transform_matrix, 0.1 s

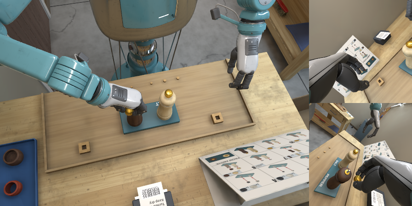R 480 -145 213, 1 0 -100, 25 97 0, 17, tips 15 31 124, 24 63 125, 6 64 125. L 462 169 249, 0 0 -100, -99 11 0, 31, tips 15 -24 124, 24 -70 125, 7 -70 125. Base. Camera 734 -155 819, -39 13 -91, 24 97 4
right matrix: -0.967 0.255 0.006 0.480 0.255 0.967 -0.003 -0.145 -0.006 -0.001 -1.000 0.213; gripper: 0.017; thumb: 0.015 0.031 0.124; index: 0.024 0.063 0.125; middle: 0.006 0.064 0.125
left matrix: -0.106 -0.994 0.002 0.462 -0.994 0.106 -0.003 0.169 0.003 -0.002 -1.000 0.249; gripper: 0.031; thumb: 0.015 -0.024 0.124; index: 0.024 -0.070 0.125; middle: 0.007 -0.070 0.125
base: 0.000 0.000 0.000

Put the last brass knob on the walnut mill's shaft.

right matrix: -0.982 0.187 -0.003 0.457 0.187 0.982 -0.003 -0.124 0.002 -0.003 -1.000 0.229; gripper: 0.003; thumb: 0.016 0.046 0.119; index: 0.022 0.056 0.123; middle: 0.006 0.057 0.122
left matrix: -0.106 -0.994 0.002 0.461 -0.994 0.106 -0.004 0.169 0.004 -0.002 -1.000 0.248; thumb: 0.016 -0.024 0.125
